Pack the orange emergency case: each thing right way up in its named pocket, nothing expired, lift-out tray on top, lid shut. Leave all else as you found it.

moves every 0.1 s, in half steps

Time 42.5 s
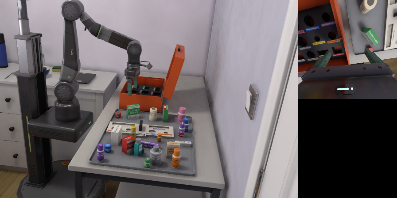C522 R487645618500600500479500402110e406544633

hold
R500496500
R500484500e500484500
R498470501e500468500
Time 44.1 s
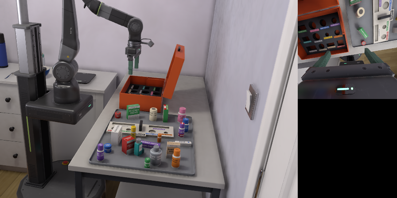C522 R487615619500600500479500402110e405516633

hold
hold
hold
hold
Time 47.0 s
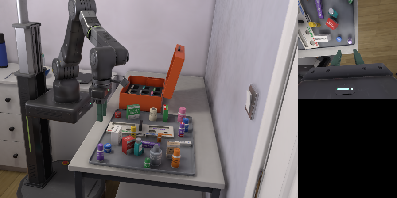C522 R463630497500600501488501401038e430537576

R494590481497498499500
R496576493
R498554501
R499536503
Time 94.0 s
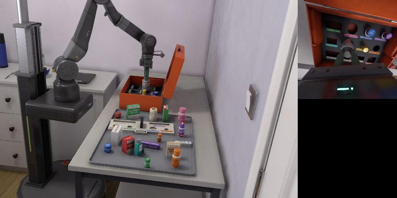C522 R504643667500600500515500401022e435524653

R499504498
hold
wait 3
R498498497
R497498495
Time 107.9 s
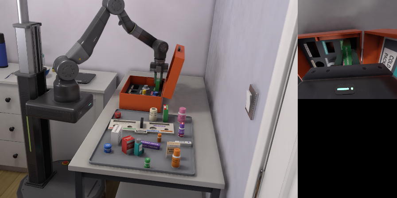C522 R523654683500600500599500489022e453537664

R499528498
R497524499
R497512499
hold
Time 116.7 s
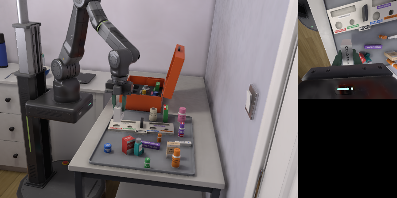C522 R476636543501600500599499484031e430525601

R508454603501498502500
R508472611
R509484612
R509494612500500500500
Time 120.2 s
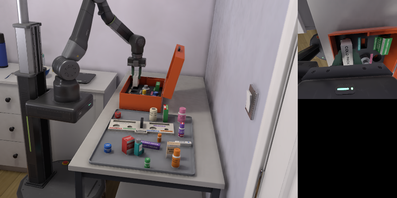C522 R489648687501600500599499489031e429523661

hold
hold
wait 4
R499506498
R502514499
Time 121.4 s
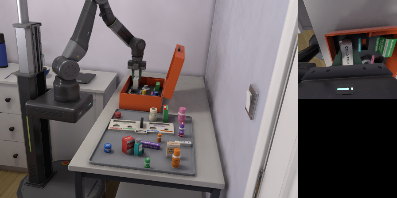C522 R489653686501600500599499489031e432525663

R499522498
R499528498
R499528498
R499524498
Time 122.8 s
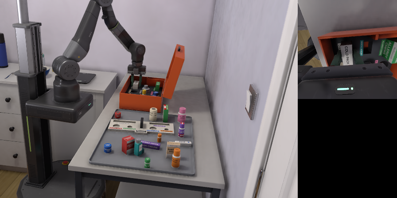C522 R489661686501600500600499490037e436528667

R498456497500502500517
R502428487500508500500
R506414474500514500500
R513418446500516500500
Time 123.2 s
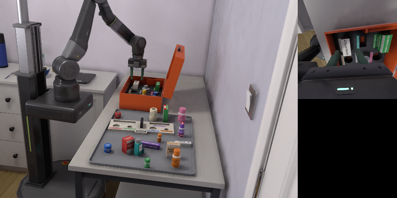C522 R490647684501600500599499485054e429523659

R519436420500518500500
R525456403500516500500
R528472396500514500500
R529486394500512500500
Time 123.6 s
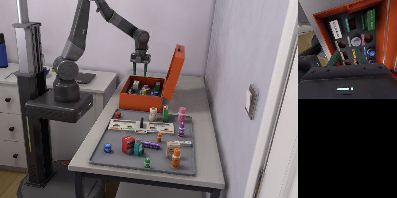C522 R495637665501600501596500473054e425519649

R529494394498512501500
R529498394498512501500
R528500392500512500500
R528500392499512498500
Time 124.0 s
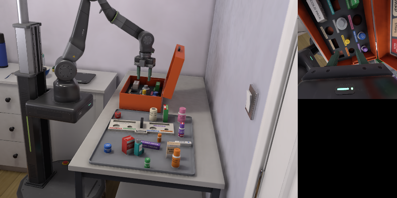C522 R502636642500600501593500464054e429520641

R528500392497512499500
R528500392497512499500
R529502394500512500500
R529506394500512500500
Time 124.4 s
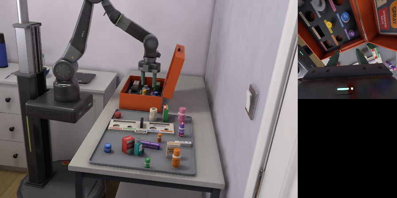C522 R508636619500600501590500456054e435522634

R528512395497512499500
R526524400497512499500
R524536408500514500500
R519548432500516500500
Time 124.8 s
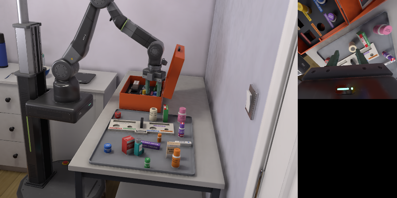C522 R514641597500600501585501448054e445527625

R510552457499516498500
R504546482497510499500
R500534496
R499516503
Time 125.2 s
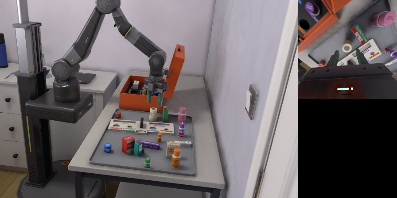C522 R516651591500600500581500441054e452532621

hold
hold
R498500501
R498502501
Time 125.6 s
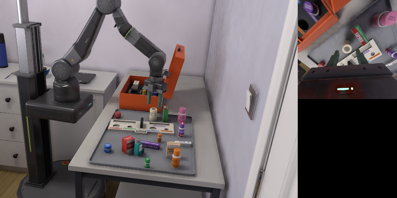C522 R516652591500600500581500441054e453532621

R497512502
R497524502
R499532503
R501534502
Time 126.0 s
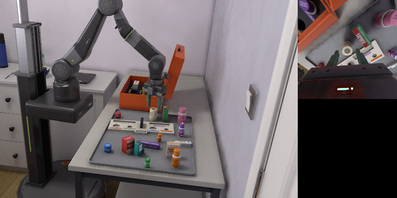C522 R516657591500600500581500441054e455534621

R498532501
R497524499
R497512499
hold
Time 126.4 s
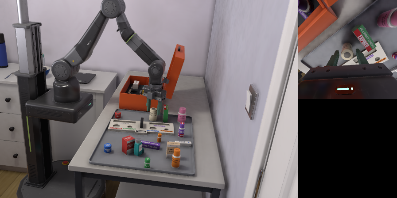C522 R516662591500600500581500441054e458536620

R498498501
R498498501500500500496
hold
hold
hold
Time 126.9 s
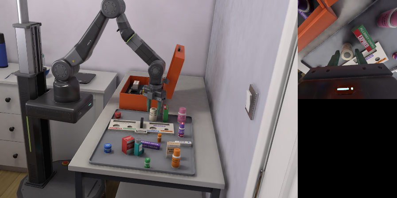C522 R516662591500600500581500441050e458536620

R498498501502500499496
hold
R498498501499500498496
hold
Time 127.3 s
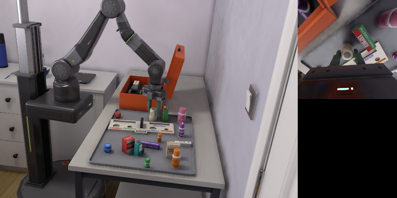C522 R516662592501600500581499441041e458536620

R498500501500500500496
hold
R497498499500500500496
hold
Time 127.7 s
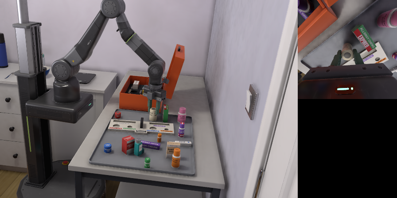C522 R516662591500600500581500441037e458536620

R498498501
hold
hold
R498500501500500500506
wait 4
R498498501
hold
hold
R498478501
R498454504500502500500
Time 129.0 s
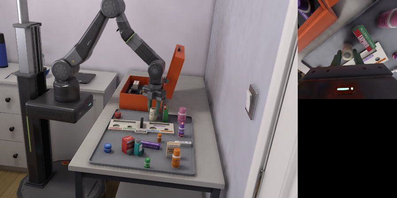C522 R516661592500600500581500441036e457536620

R494426510500504500500
R490406519500508500500
R482404540500510500500
R476416562500510500500
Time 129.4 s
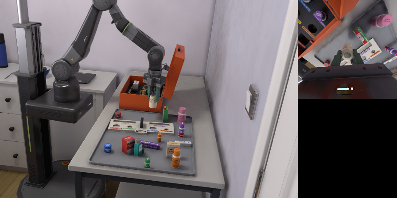C522 R514643596501600500578500437036e445527624

R469436582500508500500
R463454592501508502500
R460472599501508502500
R460484603500508500500
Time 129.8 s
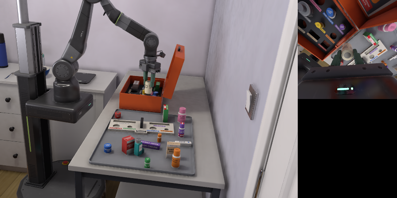C522 R507632615500600500574500432036e432521633

R458494604502506499500
R458498604502506499500
R458500604503506501500
R458504604501506502500
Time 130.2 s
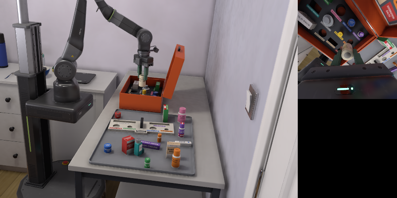C522 R498631638501600500570499429036e423518639

R460510603500506500500
R461518601502506499500
R465532591503508501500
R469546580503508501500
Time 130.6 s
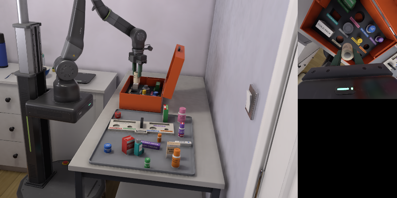C522 R489635659501600500566499425036e420517646

R480554553500508500500
R489554525500506500500
R498544508
R498534501
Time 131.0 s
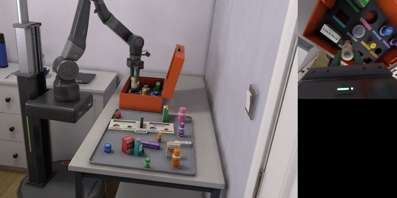C522 R487647667500600499563499422036e426520652

R499518498
hold
hold
hold
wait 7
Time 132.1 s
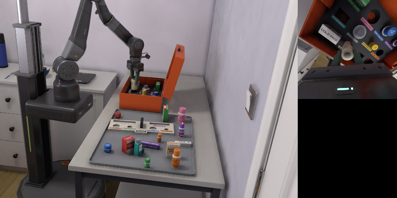C522 R487649667500600500563500423036e427521653

R500506496502502499500
R500514496503502498500
R500518496502500496500
R498516497
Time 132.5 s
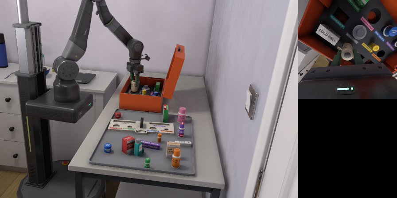C522 R487652667502600501563500422036e429521653

R499516498
R500518500
R500524500
R497528499
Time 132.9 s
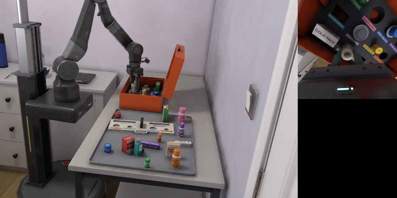C522 R487657667502600501563499422036e432523655

R499528498
R499524498
R499514498
hold
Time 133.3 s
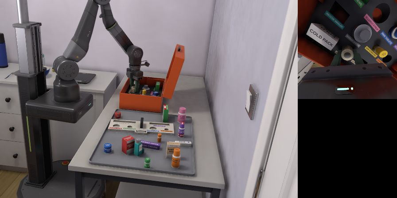C522 R487661667502600501563500422037e436525657

hold
R497500499500500500510
R497500499500500500507
hold
hold
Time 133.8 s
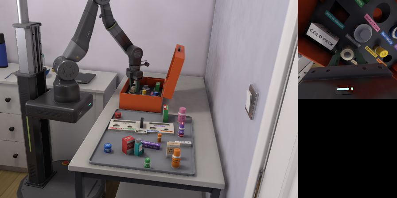C522 R487661667502600501563499422043e436525657

hold
R499498498
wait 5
R499478498
R500454496500502500496
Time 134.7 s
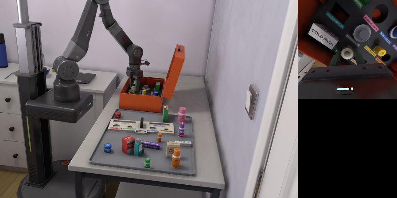C522 R487658667502600501563499422043e435524656

R503430480500508500500
R510418460501514502500
R519428432501516502496
R525448410500516500500
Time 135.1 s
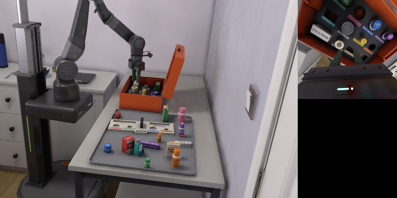C522 R490643656501600501555500416037e425519647

R529468398500514500500
R531482393498512501500
R533492392498510501500
R532498390498510501500
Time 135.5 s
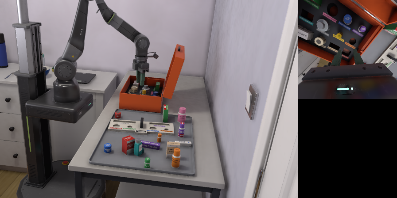C522 R497639633501600502547501412037e427519639

R532500390497512499500
R532502390497512499500
R530502391498512501500
R532500390500512500500
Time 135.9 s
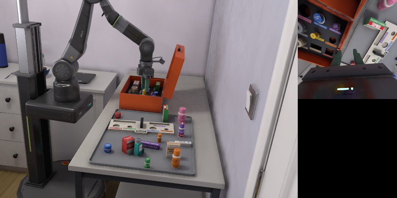C522 R504639610501600501539501408037e434521631

R533500392499512498500
R531500393497512499500
R531500393498512501500
R531500393498512501500
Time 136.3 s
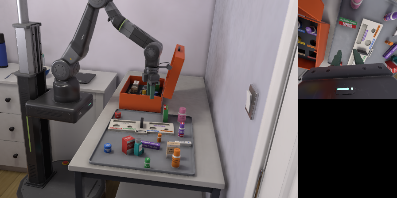C522 R511639586501600501530501405037e442526621

R530500391499512498500
R531498393499512498500
R529498394498512501500
R529500394498512501500
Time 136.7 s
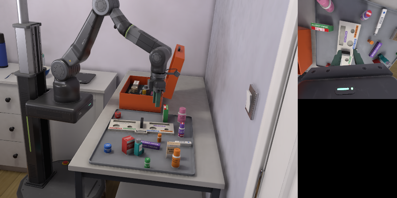C522 R518639563500600501521501402037e451533610

R531500393499512498500
R531498393499512498500
R530498395498512501500
R530500395498510501500
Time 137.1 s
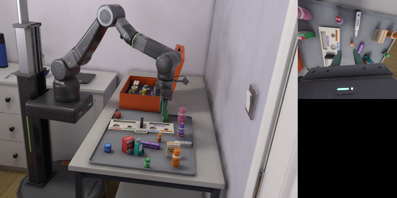C522 R525639539500600501513501401037e459544597

R532502394500510500500
R532504394499510498500
R530510395499510498500
R529516401497512499500
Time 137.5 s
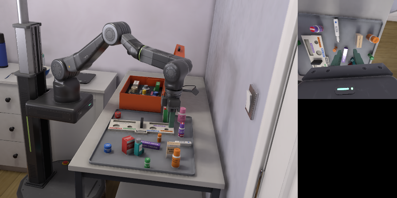C522 R532641516500600501505501400037e467561582

R523528420498514501500
R517536444500514500500
R508536470499510498500
R502530492
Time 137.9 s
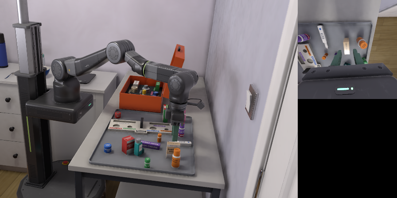C522 R535649505500600501497501400037e472579573

R499514503
hold
hold
R499498503
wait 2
R499496505
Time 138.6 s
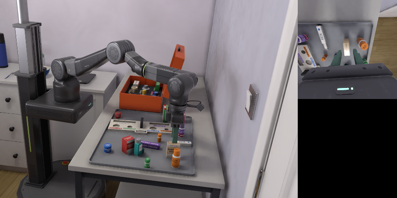C522 R535651505500600500497500400037e472580573

hold
R499496505
hold
R498498504
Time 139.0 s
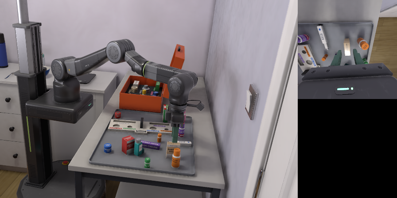C522 R535650506500600500497500400037e472579573

hold
R498504504
R498518504
R498530504
R499536503
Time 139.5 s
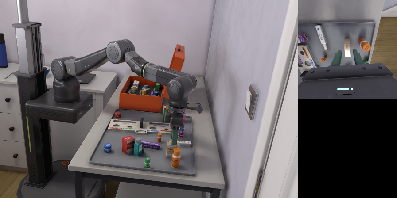C522 R535654506500600500497500400037e473580573

R499534503
R499530503
R498522504
hold
